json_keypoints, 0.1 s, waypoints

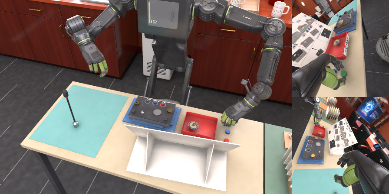R 497 -177 1085, 0 0 -100, 50 87 0, 31, tips 15 24 124, 24 70 125, 6 70 125, -10 40 66, -21 40 59. L 383 438 824, 0 0 -100, -57 82 0, 29, tips 15 -25 124, 24 -69 125, 7 -69 125, -10 -40 66, -21 -40 59. Base. Camera 1280 328 1789, -68 -25 -69, -32 95 -2
{"right": {"points": [497.5, -176.8, 1204.7, 484.5, -198.8, 1084.7, 510.1, -154.4, 1084.8], "thumb": [15.4, 23.6, 124.3], "index": [24.0, 69.9, 125.0], "middle": [6.0, 69.9, 125.2], "ring": [-10.0, 40.3, 66.3], "little": [-21.2, 39.6, 59.2]}, "left": {"points": [383.8, 438.1, 944.0, 369.5, 458.2, 824.1, 397.2, 418.1, 824.0], "thumb": [15.0, -25.1, 124.3], "index": [23.5, -68.6, 125.1], "middle": [6.6, -69.0, 124.9], "ring": [-9.9, -40.0, 65.8], "little": [-21.1, -39.5, 59.2]}, "base": [0.0, 0.0, 0.000]}

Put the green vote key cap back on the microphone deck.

{"right": {"points": [498.4, -176.4, 1204.4, 485.1, -198.4, 1084.4, 511.2, -154.3, 1084.4], "thumb": [15.5, 23.5, 124.4], "index": [23.6, 69.3, 125.1], "middle": [6.0, 69.2, 125.2], "ring": [-10.0, 40.3, 66.4], "little": [-21.7, 39.6, 58.6]}, "left": {"points": [384.9, 436.9, 938.5, 370.4, 456.5, 818.6, 398.4, 416.9, 818.5], "index": [23.5, -69.0, 125.1], "ring": [-10.0, -40.9, 65.6], "little": [-20.8, -39.5, 59.4]}, "base": [0.4, 0.2, 0.000]}
